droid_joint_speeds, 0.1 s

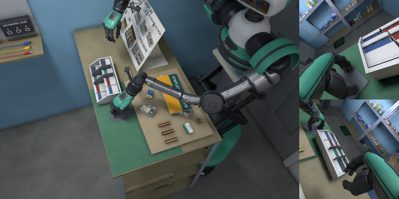R joints 124 64 -123 89 113 -47 -17, 570 -320 1049, 1 1 -100, 85 53 1, 17, tips 15 31 124, 23 63 125, 7 63 125, -10 40 66, -21 38 59. L joints 58 3 -52 61 11 -75 55, 643 11 880, 1 1 -100, -98 -19 -1, 40, tips 15 -19 124, 24 -75 126, 6 -75 125, -10 -40 67, -21 -39 60. Torso joints 292. Base. Camera 756 674 1926, -21 -53 -82, -94 34 3

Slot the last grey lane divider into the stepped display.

[0.00, 0.00, 0.00, 0.00, 0.00, 0.00, 0.00, 0.81, 0.000, 0.000, 0.000, 0.000, 0.000, 0.000, 0.000, 0.000, 0.000, 0.000, 0.000, 0.000, 0.000, 0.000, 0.000, -0.04, 0.08, 0.02, 0.07, 0.01, 0.01, -0.02, 0.58, 0.000, 0.000, 0.000, 0.000, 0.000, 0.000, 0.000, 0.000, 0.000, 0.000, 0.000, 0.000, 0.000, 0.000, 0.000, 0.000, 0.000, 0.000, 0.00]
